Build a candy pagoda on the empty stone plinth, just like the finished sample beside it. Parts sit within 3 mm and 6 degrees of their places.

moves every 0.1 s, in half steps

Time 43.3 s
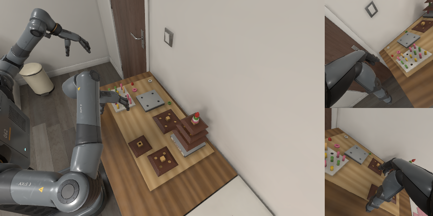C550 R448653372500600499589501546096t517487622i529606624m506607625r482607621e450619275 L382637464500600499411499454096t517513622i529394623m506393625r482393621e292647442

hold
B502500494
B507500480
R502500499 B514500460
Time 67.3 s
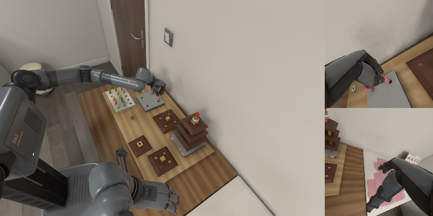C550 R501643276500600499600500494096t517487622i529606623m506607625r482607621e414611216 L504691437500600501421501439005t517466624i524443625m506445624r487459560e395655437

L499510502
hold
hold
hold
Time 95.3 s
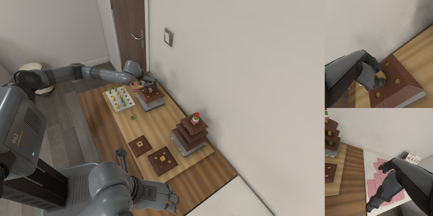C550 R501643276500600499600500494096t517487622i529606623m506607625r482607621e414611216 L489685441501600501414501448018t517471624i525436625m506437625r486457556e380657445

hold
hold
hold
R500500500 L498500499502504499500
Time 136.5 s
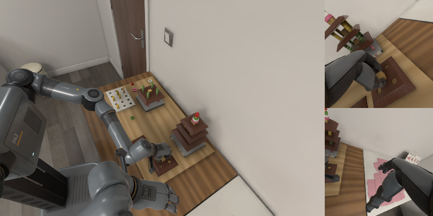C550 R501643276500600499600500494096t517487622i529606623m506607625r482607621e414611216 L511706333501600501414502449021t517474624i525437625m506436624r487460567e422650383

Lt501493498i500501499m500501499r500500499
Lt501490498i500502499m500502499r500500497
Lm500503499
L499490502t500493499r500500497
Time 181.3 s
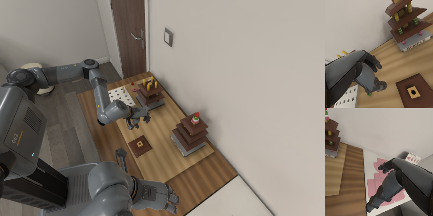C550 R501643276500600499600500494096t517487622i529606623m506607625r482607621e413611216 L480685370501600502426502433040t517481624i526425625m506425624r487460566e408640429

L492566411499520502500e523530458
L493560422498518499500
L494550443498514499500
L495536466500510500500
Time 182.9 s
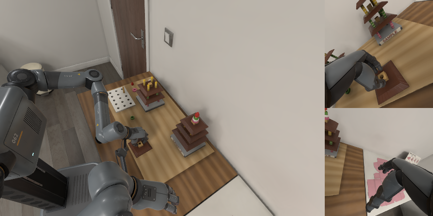C550 R501643276500600499600500494096t517487622i529606623m506607625r482607621e413610216 L478704354500600501417501444027t517474624i525432624m506430624r487460566e412649419

L499522502t500496500m500505500
L498512499t500502500i500499500m500505500
Lt500498499i500502499m500501500
R500500500 Lt501493498i500504499m500501499r500500499
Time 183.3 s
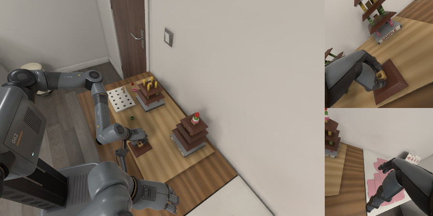C550 R501643276500600499600500494096t517487622i529606623m506607625r482607621e413610216 L478707354501600501417501444024t517474624i525434625m506434625r487460566e412651419

L500502500t501490498i500505499m500502499r500500497
hold
Lr500500497
L500500500m500503499r500500497
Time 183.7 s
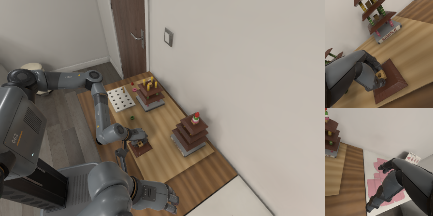C550 R500643276500600499600500494096t517487622i529606623m506607625r482607621e413610216 L478707354501600501417501444022t517473623i525434625m506434624r487460563e412651419

L499488502e503486505
L500472506r500500497
L505448522
R499498502 L505432543r500499497
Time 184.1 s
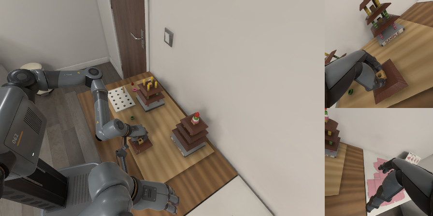C550 R501643275500600499600500494096t517487622i529606623m506607625r482607621e413611216 L479700357501600501417501444022t517473623i525434625m506434624r487460559e412647421

L507422562500502500500
L508422572
L508424579500502500500r500499499e467452554
L508426581
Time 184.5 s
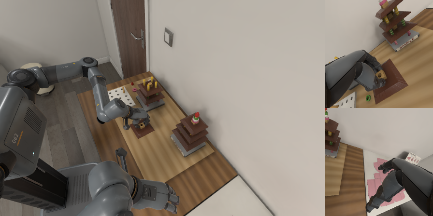C550 R501643276500600499600500494096t517487622i529606623m506607625r482607621e414611216 L481683373501600501416501445022t517473623i525434625m506434624r487458557e406639432

L509432577500502500500
R499500498 L509436575
L510436579
L509436583500502500500
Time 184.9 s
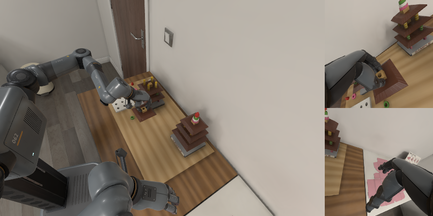C550 R501643276500600499600500494096t517487622i529606623m506607625r482607621e413610216 L483669391501600501416501446022t517473623i525434625m506434624r487458557e398631441

L510438587e458462533
L512442590
L511446594502502501500
L510454596
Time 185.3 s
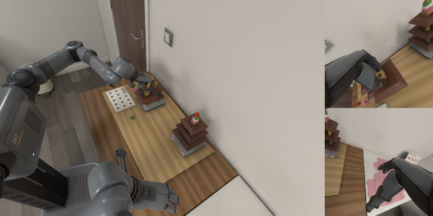C550 R501643276500600499600500494096t517487622i529606623m506607625r482607621e413611216 L485657411500600501415501448022t517473623i525434625m506434624r487458557e389624447

L510468589
R499500502 L509480577501500498500
R500500500 L508490558
L505498543
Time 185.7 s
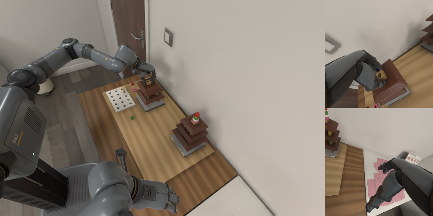C550 R501643276500600499600500494096t517487622i529606623m506607625r482607621e414611216 L487653425501600501415501448022t517473623i525434625m506434624r487458557e383622450

L506500549e484490506
L508502566500502500500
L508508566
L505516553
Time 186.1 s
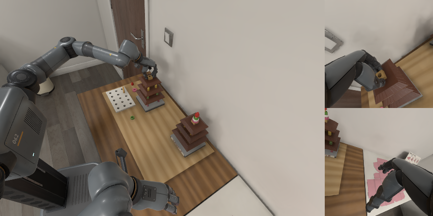C550 R501643276500600499600500494096t517487622i529606623m506607625r482607621e413611216 L489655439501600501414501449022t517473623i525434625m506434624r487458557e380622451

R499500502 L502516532
L501512511
L500506500
R499500498
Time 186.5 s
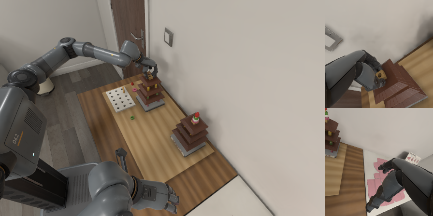C550 R501643276500600499600500494096t517487622i529606623m506607625r482607621e414611216 L489657441501600501414501449022t517473623i525434625m506434624r487458557e379623451

L501500498
hold
hold
R500500500 L496502499
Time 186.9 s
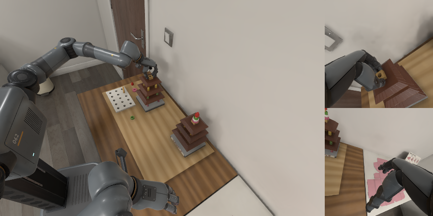C550 R501643276500600499600500494096t517487622i529606623m506607625r482607621e413611216 L489657441501600501414501449022t517473623i525434625m506434624r487458557e379623451

L496506499
L498508501
L498510499498498499500
L500510500
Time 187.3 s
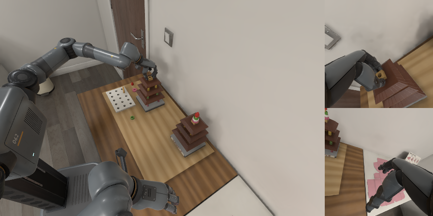C550 R501643276500600499600500494096t517487622i529606623m506607625r482607621e413611216 L489659441501600501414501448022t517473623i525434625m506434624r487458557e379623452

L500508500500500500500
hold
hold
hold
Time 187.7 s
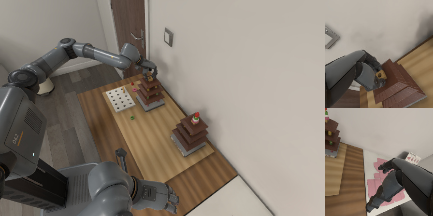C550 R501643276500600499600500494096t517487622i529606623m506607625r482607621e414611216 L489660441501600501414501448022t517473623i525434625m506434624r487458557e379624452

Lt500496499i500502499m500502499
Lt500499500i500501500m500501500
Lt500501500i500499500m500499500
Lt500502500i500498500m500498500
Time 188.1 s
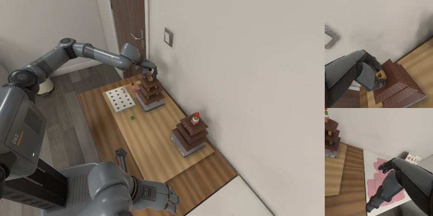C550 R501643276500600499600500494096t517487622i529606623m506607625r482607621e414611216 L489660441501600501414501448024t516474624i525433625m506433625r487458557e379624452

L500500500t500502500i500498500m500497500
Lt500503500i500497500m500497500
Lt500506500i501493500m500494500r500501503
Lr500501505
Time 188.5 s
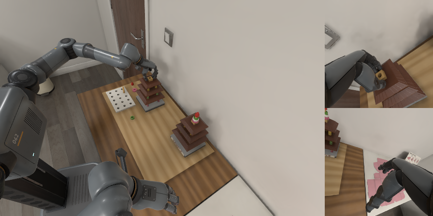C550 R501643276500600499600500494096t517487622i529606623m506607625r482607621e414611216 L489660441501600501414501448034t516478624i526428625m506428624r487459559e379624452

Lr500501505
Li500499500r500501506
hold
Lr500500503
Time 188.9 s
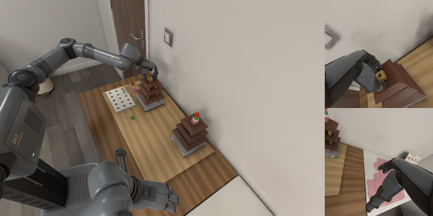C550 R501643276500600499600500494096t517487622i529606623m506607625r482607621e414611216 L489660441501600501414501448038t516481624i526425625m506426624r487460565e379624452

L500492500r500500502
L500478500
L500468500
L498464499
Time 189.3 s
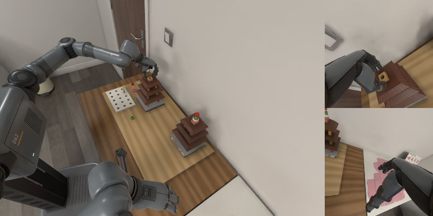C550 R501643276500600499600500494096t517487622i529606623m506607625r482607621e414611216 L489656441501600500414501448039t516481624i526425625m506426624r487460567e379623451

L499472498
L500486500
hold
hold
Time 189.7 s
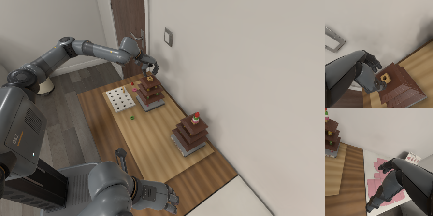C550 R501643276500600499600500494096t517487622i529606623m506607625r482607621e414611216 L489653441501600501414501448039t516481624i526425625m506426624r487460567e379621451

hold
L498500499
hold
Le502516501
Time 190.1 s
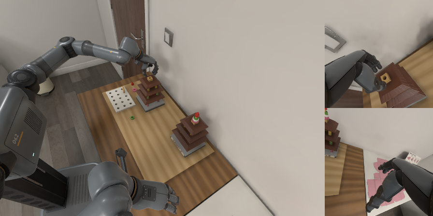C550 R501643276500600499600500494096t517487622i529606623m506607625r482607621e414611216 L488653441501600501414501448039t516481624i526425625m506426624r487460567e379621451

Le510544501
Re500494500 L502502501e516558496
Le519556490
Le520558487
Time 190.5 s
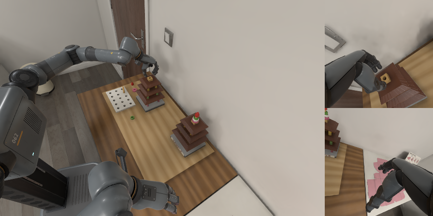C550 R501644276500600499600500494096t517487622i529606623m506607625r482607621e413610216 L489653441501600500414501448039t516481624i526425625m506426624r487460567e382632450

L498500501e519564482
R500498500 Le520564478
L498500501e523558475
Le515538481
